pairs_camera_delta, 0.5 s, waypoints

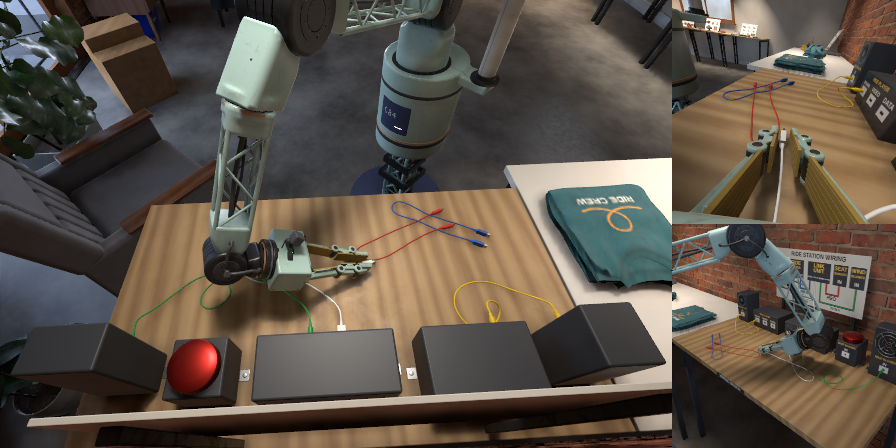R 62 99 834, 87 8 48, 23 79 -56, 21. Camera 770, -1 -58 -82

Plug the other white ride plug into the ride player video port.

position x=+0 y=+2 z=+2 rotation rx=-0.4 ry=-0.3 rz=+0.3 grip=-21
